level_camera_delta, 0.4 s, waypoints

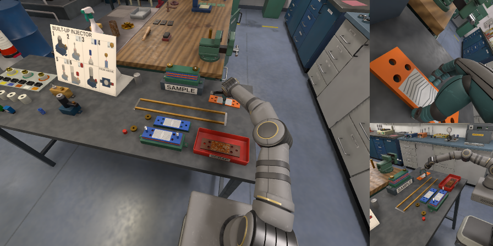R 229 635 661, 4 100 1, 31 -2 95, 52, tips 13 5 104, 17 70 105, 4 70 105. Base. Head 13 52. Camera 647, 0 79 61, 100 0 0

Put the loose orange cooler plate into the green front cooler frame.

R501488501500500500474t501519499i500489499m500494499 B500500500 E501500
